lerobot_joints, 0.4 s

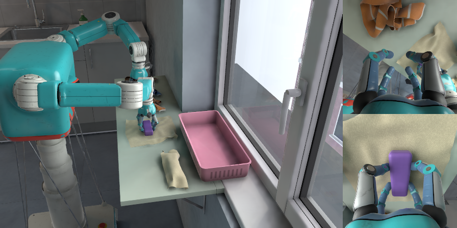R joints 87 20 -87 82 88 -75 -57, 445 -5 24, -1 -1 -100, -72 69 0, 53, tips 0 -33 123, 35 0 123, 0 33 123, -34 0 123. L joints 99 54 -92 109 -78 74 72, 428 161 137, -2 0 -100, 100 -1 -2, 40, tips 0 27 123, 27 0 123, 0 -27 124, -27 0 123. Torso joints 384. Base. Camera 335 -1285 768, 15 87 -47, 98 -18 -1
{"right_j1.pos": 87.0, "right_j2.pos": 20.2, "right_j3.pos": -87.2, "right_j4.pos": 81.7, "right_j5.pos": 87.6, "right_j6.pos": -75.2, "right_j7.pos": -57.4, "right_grip.pos": 42, "right_thumb_x.pos": 0.0, "right_thumb_y.pos": -32.7, "right_thumb_z.pos": 122.8, "right_index_x.pos": 34.6, "right_index_y.pos": 0.0, "right_index_z.pos": 122.7, "right_middle_x.pos": 0.0, "right_middle_y.pos": 33.5, "right_middle_z.pos": 122.7, "right_ring_x.pos": -33.7, "right_ring_y.pos": 0.0, "right_ring_z.pos": 122.6, "left_j1.pos": 99.0, "left_j2.pos": 53.6, "left_j3.pos": -91.7, "left_j4.pos": 109.0, "left_j5.pos": -78.5, "left_j6.pos": 74.2, "left_j7.pos": 72.0, "left_grip.pos": 32, "left_thumb_x.pos": 0.0, "left_thumb_y.pos": 26.7, "left_thumb_z.pos": 123.1, "left_index_x.pos": 26.9, "left_index_y.pos": 0.0, "left_index_z.pos": 123.0, "left_middle_x.pos": 0.0, "left_middle_y.pos": -26.9, "left_middle_z.pos": 123.5, "left_ring_x.pos": -26.8, "left_ring_y.pos": 0.0, "left_ring_z.pos": 123.2, "t1.pos": 383.5, "forward.pos": 0.0, "left.pos": 0.0, "turn_left.pos": 0.0}

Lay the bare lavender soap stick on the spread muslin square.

{"right_j1.pos": 87.0, "right_j2.pos": 20.2, "right_j3.pos": -87.2, "right_j4.pos": 81.7, "right_j5.pos": 87.6, "right_j6.pos": -75.3, "right_j7.pos": -57.4, "right_grip.pos": 46, "right_thumb_x.pos": 0.0, "right_thumb_y.pos": -36.0, "right_thumb_z.pos": 123.0, "right_index_x.pos": 37.8, "right_index_y.pos": 0.0, "right_index_z.pos": 123.0, "right_middle_x.pos": 0.0, "right_middle_y.pos": 36.8, "right_middle_z.pos": 123.0, "right_ring_x.pos": -37.1, "right_ring_y.pos": 0.0, "right_ring_z.pos": 122.9, "left_j1.pos": 99.0, "left_j2.pos": 53.6, "left_j3.pos": -91.7, "left_j4.pos": 109.0, "left_j5.pos": -78.5, "left_j6.pos": 74.2, "left_j7.pos": 72.0, "left_grip.pos": 32, "left_thumb_x.pos": 0.0, "left_thumb_y.pos": 26.8, "left_thumb_z.pos": 123.1, "left_index_x.pos": 27.0, "left_index_y.pos": 0.0, "left_index_z.pos": 123.0, "left_middle_x.pos": 0.0, "left_middle_y.pos": -27.0, "left_middle_z.pos": 123.5, "left_ring_x.pos": -26.2, "left_ring_y.pos": 0.0, "left_ring_z.pos": 123.2, "t1.pos": 383.6, "forward.pos": -0.1, "left.pos": 0.0, "turn_left.pos": 0.0}
